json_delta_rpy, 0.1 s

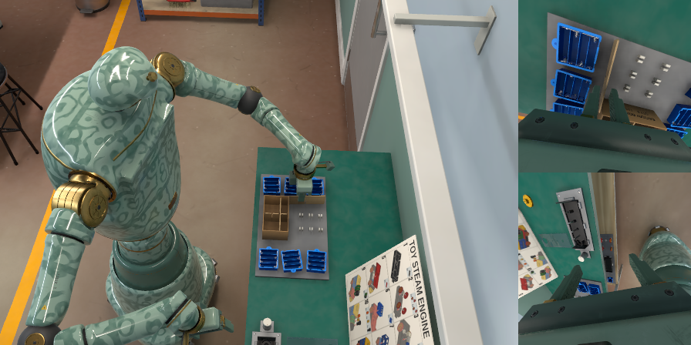R 405 -341 961, 27 22 -94, -88 -34 -33, 85. L 508 213 863, 0 -1 -100, 30 -95 1, 18. Base. Camera 641 -751 2234, -17 59 -79, 96 29 1

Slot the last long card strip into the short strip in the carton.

{"left": {"position": {"x": -0.3, "y": -0.1, "z": -4.0}}}
